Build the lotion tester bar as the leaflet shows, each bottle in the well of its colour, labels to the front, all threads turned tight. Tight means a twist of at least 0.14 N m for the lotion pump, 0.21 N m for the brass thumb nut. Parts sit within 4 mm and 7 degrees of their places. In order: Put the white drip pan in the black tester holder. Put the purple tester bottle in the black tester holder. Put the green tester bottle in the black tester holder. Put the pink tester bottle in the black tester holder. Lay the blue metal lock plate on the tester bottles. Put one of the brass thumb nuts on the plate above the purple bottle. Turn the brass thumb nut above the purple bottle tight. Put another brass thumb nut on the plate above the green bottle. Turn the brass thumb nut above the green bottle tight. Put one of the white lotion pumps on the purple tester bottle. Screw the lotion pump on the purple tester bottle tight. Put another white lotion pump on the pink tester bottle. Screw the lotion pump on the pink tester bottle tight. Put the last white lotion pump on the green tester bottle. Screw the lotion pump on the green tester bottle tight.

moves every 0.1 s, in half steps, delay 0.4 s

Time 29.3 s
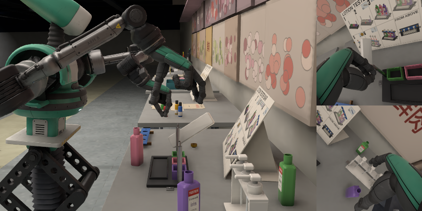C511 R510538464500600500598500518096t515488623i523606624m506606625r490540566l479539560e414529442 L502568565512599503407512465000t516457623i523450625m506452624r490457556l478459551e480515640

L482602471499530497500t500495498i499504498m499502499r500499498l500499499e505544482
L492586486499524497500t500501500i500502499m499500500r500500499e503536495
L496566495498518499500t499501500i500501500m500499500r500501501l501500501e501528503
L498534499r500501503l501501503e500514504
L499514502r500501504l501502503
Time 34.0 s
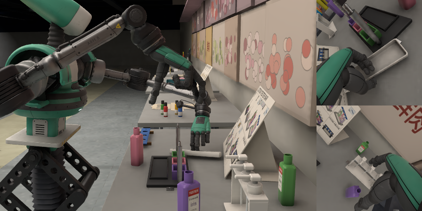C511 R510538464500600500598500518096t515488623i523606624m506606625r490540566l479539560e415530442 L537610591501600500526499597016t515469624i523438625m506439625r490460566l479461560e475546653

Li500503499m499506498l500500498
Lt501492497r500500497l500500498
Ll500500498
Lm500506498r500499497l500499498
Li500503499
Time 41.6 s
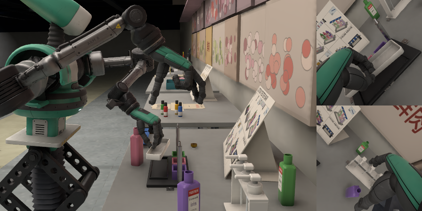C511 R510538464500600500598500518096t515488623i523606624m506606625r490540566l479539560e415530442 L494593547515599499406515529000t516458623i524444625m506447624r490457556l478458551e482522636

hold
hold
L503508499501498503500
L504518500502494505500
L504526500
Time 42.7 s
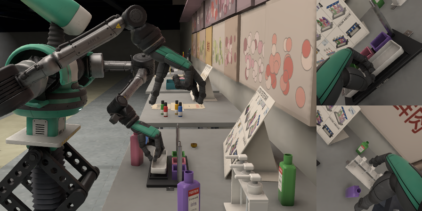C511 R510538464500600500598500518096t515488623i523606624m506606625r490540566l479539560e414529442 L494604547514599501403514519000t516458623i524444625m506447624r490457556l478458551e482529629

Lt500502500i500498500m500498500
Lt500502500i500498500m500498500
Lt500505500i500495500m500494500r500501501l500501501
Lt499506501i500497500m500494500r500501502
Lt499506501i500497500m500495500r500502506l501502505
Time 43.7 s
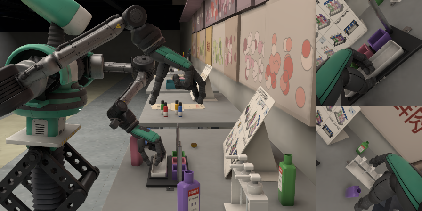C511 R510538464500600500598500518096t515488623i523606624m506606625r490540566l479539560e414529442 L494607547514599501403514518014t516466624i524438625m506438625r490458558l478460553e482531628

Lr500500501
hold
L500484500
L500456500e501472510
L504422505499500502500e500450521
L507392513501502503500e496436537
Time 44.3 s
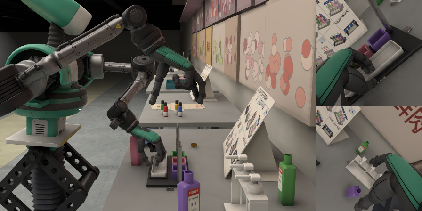C511 R510538464500600500598500518096t515488623i523606624m506606625r490540566l479539560e414529442 L494607547514599501403514518018t515470624i524437625m506437625r490460566l478461559e482532628

L514376528501502503500e489434558
L521374544501502503500e481438572
L530384562500500504500e472446587
L536398579500502504500e463456600
L544412593500502504500e450468607
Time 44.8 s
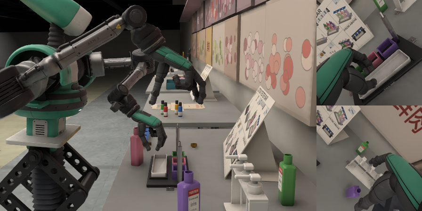C511 R510538464500600500598500518096t515488623i523606624m506606625r490540566l479539560e415530442 L495590548513599500403513519018t515470624i524437625m506437625r490460566l478461559e482523632

L548426604e441480611
L550442612500502504500
L554452617
L557464621502502505500
L556472622
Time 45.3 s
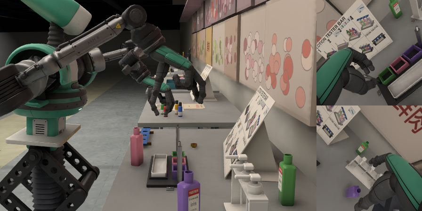C511 R510538464500600500598500518096t515488623i523606624m506606625r490540566l479539560e414529442 L503563567510600500403510520018t515470624i524437625m506437625r490460566l478461559e474510655

L555480624500500504500
L555488624500502504500e437522552
L556494625e444516540
L556500625501502503500
L556506627503500504500
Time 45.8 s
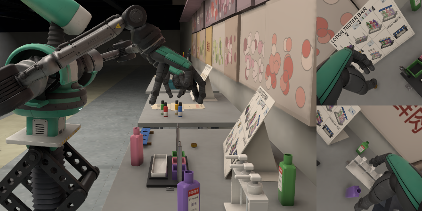C511 R510538464500600500598500518096t515488623i523606624m506606625r490540566l479539560e414529442 L516553597506600500403506522018t515470624i524437625m506437625r490460566l478461559e457513679

L556510627503500504500
L556512625501502503500
L555518624501502503500
L553524623e497506505
L552528620502500501500e503502499
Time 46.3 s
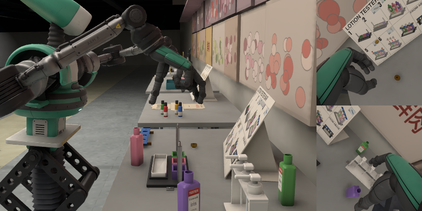C511 R510538464500600500598500518096t515488623i523606624m506606625r490540566l479539560e415530442 L530553629502600500403502523018t515470624i524437625m506437625r490460566l478461559e443518690

L547530606
L535532581
L521524548
L509510521
L503502504
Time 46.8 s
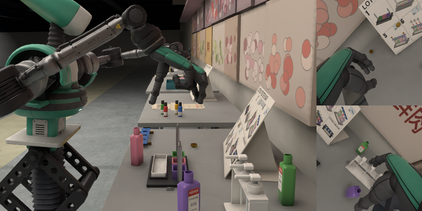C511 R510538464500600500598500518096t515488623i523606624m506606625r490540566l479539560e415530442 L544558660499600499403499524018t515470624i524437625m506437625r490460566l478461559e441521691

hold
hold
hold
B499496503
B498488509
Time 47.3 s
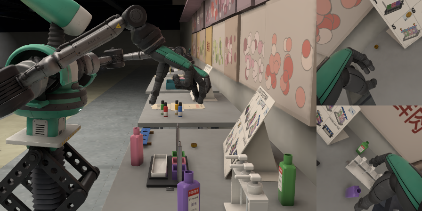C511 R510538464500600500598500518096t515488623i523606624m506606625r490540566l479539560e415530442 L548563669500600500403500524018t515470624i524437625m506437625r490460566l478461559e443523690

B496479516
B495470522
B494463528
B493456533
L499498497 B492451537
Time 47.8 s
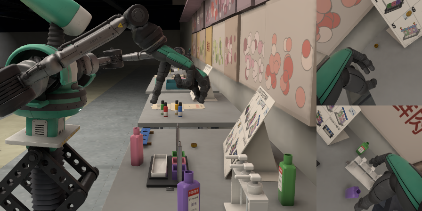C511 R511538465500600500598500520096t515488623i523606624m506606625r490540566l479539560e415530440 L546563669499600499403500523018t515470624i524437625m506437625r490460566l478461559e442523689

B492447539
B492444541
B492444542
B492444542
B492447540
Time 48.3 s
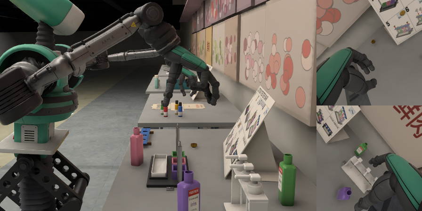C511 R519538456500600500595500530096t515488623i523606624m506606625r490540566l479539560e425530423 L531563663500600500401500512018t515470624i524437625m506437625r490460566l478461559e426523673

B492450537
B493456534
B494462529
B495469523
B496477517
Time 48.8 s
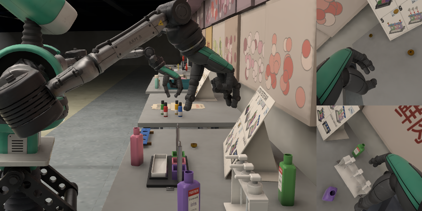C511 R530538445500600500590500544096t515488623i523606624m506606625r490540566l479539560e442530401 L512562652500600500400500497018t515470624i524437625m506437625r490460566l478461559e407523648

B497486511
hold
hold
hold
hold
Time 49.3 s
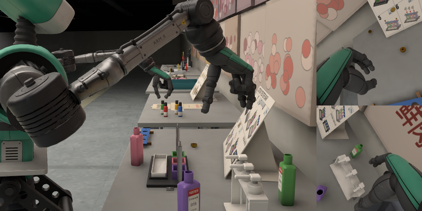C511 R538538441500600500586500551096t515488623i523606624m506606625r490540566l479539560e455530387 L502562645500600500401500489018t515470624i524437625m506437625r490460566l478461559e396523630

hold
hold
hold
hold
hold
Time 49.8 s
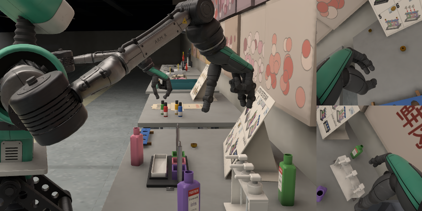C511 R537538442500600500586500552096t515488623i523606624m506606625r490540566l479539560e456530387 L501563646500600499401500488018t515470624i524437625m506437625r490460566l478461559e395523629

R482522508500470500500t500504501i500493501m500496500
R464546515500438500500t500509501i500487501m500491500
R454562518500414500500t500511501i500486501m500488500
R453564519502400501500t500513500i501488500m500488500
R453568522502392501500t500512500i501489500m500488500
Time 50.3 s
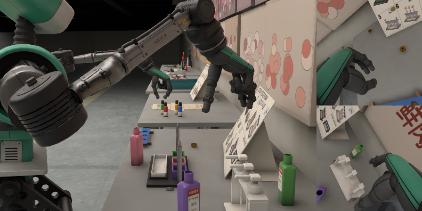C511 R537538441500600500585500553096t515488623i523605624m506606625r490540566l479539560e456530387 L501563646500600500401500488018t515470624i524437625m506437625r490460566l478461559e395523629

R457570524502390501500t500512500i500489500m500488500
R456572521502390501500t500513500i500489500m500488500
R456572521502392501500t500511500i500495500m500489500e555584542
R461568517500406500500t500503500i500497500m500495500e545560539
R472560514500424500500t500502500m500497500
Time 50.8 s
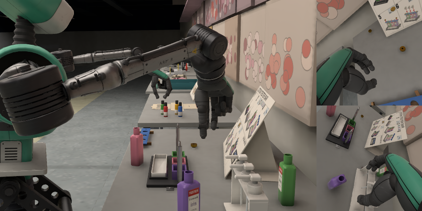C511 R526554446500600499521501598065t515506624i524584626m506588625r490540566l479539560e452526385 L501562646500600500401500488018t515470624i524437625m506437625r490460566l478461559e395523629

R484538507499456502500t500501500i500497500
Rt500507499i500495499m500496499r500500498l501501498
R498500499500498500500t500501500i500499500m500499500r500500499l500501500
Ri500502500r500500501
Rr500500501l500500501
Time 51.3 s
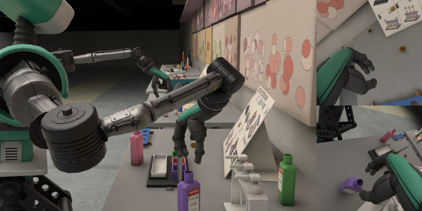C511 R517571451501600500445500583045t515516624i524576626m506576625r490540566l479539560e464543393 L501563646500600500401500488018t515470624i524437625m506437625r490460566l478461559e395523629

R500510500500498500500t500499500
R497528501500496500500
R497542501500496500500
R498544499
R500540500t500506500i500494500m500494500
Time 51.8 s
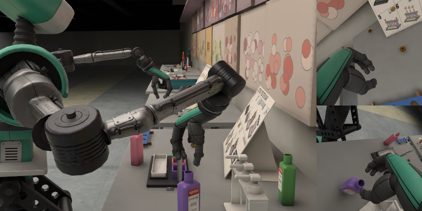C511 R517571451501600500443500582042t515518624i524575625m506575625r490540566l478539560e465545394 L501562646500600500401500488018t515470624i524437625m506437625r490460566l478461559e395523629

R500530500t500511500i500489500m500489500
R500518500t500512500i500488500m500488500
Rt500511500i500489500m500493500
Rt500503500i500494500m500495500
R498500499t500502499i499498499m500497499
